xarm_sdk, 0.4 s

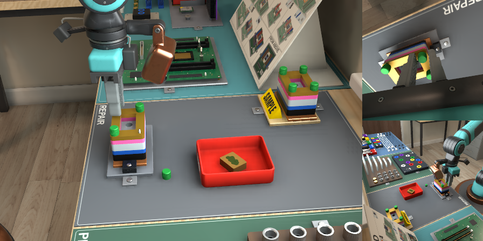R 479 291 81, 0 0 -100, -28 96 0, 22. Camera 851 -328 506, -31 78 -55, 94 35 -3
arm.set_servo_cartesian([479.3, 290.9, 81.3, -179.9, -0.2, -163.7])
arm.set_gripper_position(168)

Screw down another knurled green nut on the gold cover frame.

arm.set_servo_cartesian([479.4, 290.8, 81.8, -180.1, -0.3, -104.7])
